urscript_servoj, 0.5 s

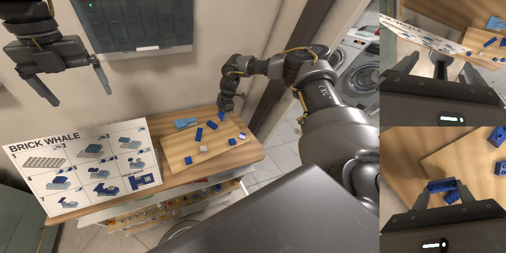R joints 99 46 -116 79 -72 10 44, 567 -438 68, 0 0 -100, -98 19 0, 62. L joints 156 -1 -146 96 -27 61 -172, 497 100 402, 0 0 -100, 0 -100 0, 110. Torso joints 744. Head -24 48. Camera 122 -33 599, 61 -27 -74, -41 -91 0
servoj([1.7258, 0.8007, -2.0257, 1.3841, -1.2500, 0.1666, 0.7755]) # right
rq_move(110) # right
servoj([2.7147, -0.0091, -2.5555, 1.6711, -0.4689, 1.0571, -3.0101]) # left
rq_move(0) # left
set_torso([0.744])
set_head([-0.4187, 0.8335])

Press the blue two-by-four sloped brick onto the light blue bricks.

servoj([1.7097, 0.5105, -1.9939, 1.3057, -1.2592, 0.2044, 0.8909]) # right
rq_move(136) # right
servoj([2.7170, -0.0105, -2.5566, 1.6649, -0.4696, 1.0649, -3.0124]) # left
set_torso([0.742])
